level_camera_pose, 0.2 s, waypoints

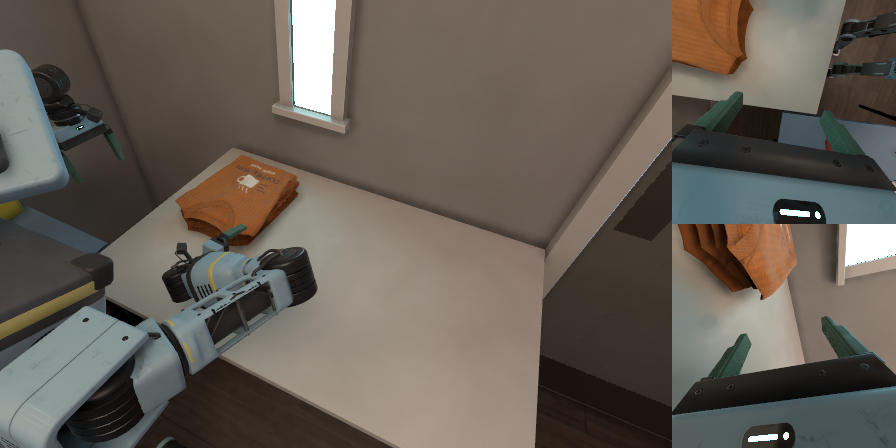R -227 769 687, 47 25 85, 12 -97 22, 99. L -574 576 764, 21 97 -12, -48 0 -88, 108. Base. Camera 887, 4 70 71, 100 -5 0
R443692422547525585512403522099 L356644441521597488452500412108 B500500500

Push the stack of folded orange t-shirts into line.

R442695424546526585513403522090 L357644441
